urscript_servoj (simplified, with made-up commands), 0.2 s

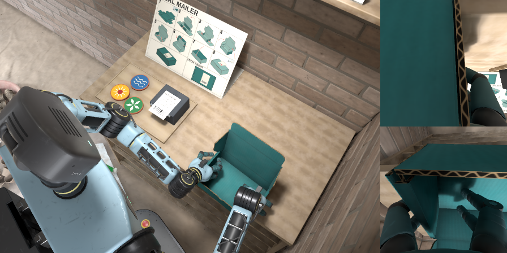R joints 6 22 -26 96 14 -71 -76, 488 -196 828, 38 3 -92, -22 97 -6, 57, tips 19 -35 131, 19 38 131, -19 33 131, -19 -34 131. L joints 34 10 -90 84 -17 -85 13, 456 7 849, 77 18 -62, -23 97 0, 16, tips 19 16 131, 19 -16 132, -19 -17 131, -19 16 131. Torso joints 813. Base. Camera 117 -311 1989, 28 38 -88, 79 -61 -1
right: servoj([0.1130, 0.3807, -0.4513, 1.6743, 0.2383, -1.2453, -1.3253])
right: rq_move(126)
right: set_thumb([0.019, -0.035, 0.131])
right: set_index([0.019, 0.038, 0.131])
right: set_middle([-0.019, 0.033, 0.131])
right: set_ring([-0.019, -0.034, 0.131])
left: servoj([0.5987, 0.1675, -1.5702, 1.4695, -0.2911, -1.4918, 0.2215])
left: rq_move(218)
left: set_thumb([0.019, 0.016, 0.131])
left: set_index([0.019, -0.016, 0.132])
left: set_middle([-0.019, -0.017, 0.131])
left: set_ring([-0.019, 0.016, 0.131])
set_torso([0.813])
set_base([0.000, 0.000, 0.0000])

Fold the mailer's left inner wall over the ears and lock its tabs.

right: servoj([0.1134, 0.3800, -0.4541, 1.6700, 0.2316, -1.2423, -1.3244])
right: rq_move(165)
right: set_thumb([0.019, -0.034, 0.131])
right: set_index([0.019, 0.031, 0.131])
right: set_middle([-0.019, 0.034, 0.131])
left: servoj([0.5994, 0.1675, -1.5699, 1.4698, -0.2905, -1.4933, 0.2199])
left: rq_move(225)
left: set_thumb([0.019, 0.014, 0.130])
left: set_index([0.019, -0.013, 0.131])
left: set_middle([-0.019, -0.015, 0.130])
left: set_ring([-0.019, 0.014, 0.130])
set_base([0.000, 0.000, -0.0003])
